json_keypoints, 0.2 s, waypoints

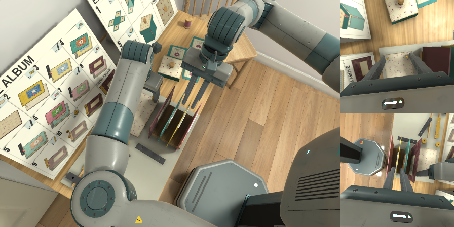R 474 -72 137, -2 31 -95, 100 6 0, 20. L 640 -65 38, 1 -17 -98, -100 -10 0, 88. Base. Camera 433 277 732, 11 -42 -90, -86 -50 13
{"right": {"points": [475.9, -109.2, 251.5, 453.8, -73.3, 137.4, 493.7, -70.8, 137.5]}, "left": {"points": [638.3, -43.6, 156.5, 586.2, -69.9, 38.5, 694.0, -59.2, 38.2]}, "base": [0.0, 0.0, 0.000]}

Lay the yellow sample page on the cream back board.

{"right": {"points": [475.5, -108.6, 235.3, 453.3, -72.6, 121.3, 493.2, -70.1, 121.3]}, "left": {"points": [638.0, -43.4, 156.5, 585.8, -69.7, 38.5, 693.7, -59.1, 38.3]}, "base": [0.0, 0.2, 0.000]}
